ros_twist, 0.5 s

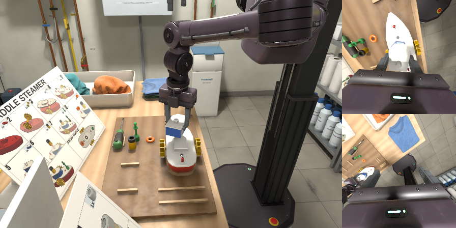R 396 -151 437, 0 0 -100, -53 -85 0, 110. L 429 254 145, 0 0 -100, -91 42 0, 54. Base. Camera 498 950 615, -6 -84 -53, -100 7 0

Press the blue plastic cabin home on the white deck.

right_twist: {linear: {x: 0.000, y: 0.001, z: 0.000}, angular: {x: 0.00, y: 0.00, z: 0.00}}
right_gripper: {position: 0.110}
left_twist: {linear: {x: -0.019, y: 0.047, z: -0.043}, angular: {x: 0.00, y: 0.01, z: 0.74}}
left_gripper: {position: 0.044}
cmd_vel: {linear: {x: 0.000, y: 0.000}, angular: {z: 0.000}}
